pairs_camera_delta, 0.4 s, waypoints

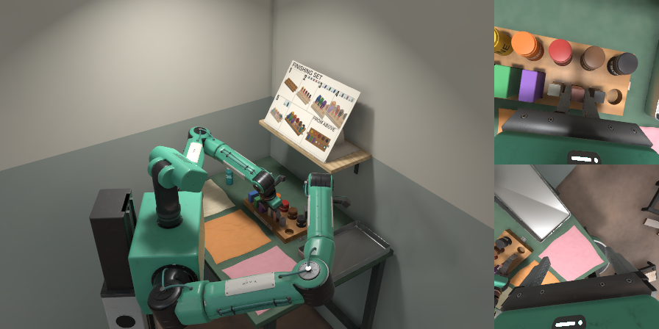R 236 239 1580, 1 84 54, 5 54 -84, 110. L 128 214 1996, 30 69 66, 53 45 -71, 22. Base. Camera 1321, -1 -84 -54

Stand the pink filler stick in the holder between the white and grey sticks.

R: position x=+0 y=+0 z=+0 rotation rx=+0.0 ry=+0.0 rz=+0.0 | L: position x=+0 y=+8 z=+5 grip=-4 | base forward=+0 left=+0 turn_left=+0.0
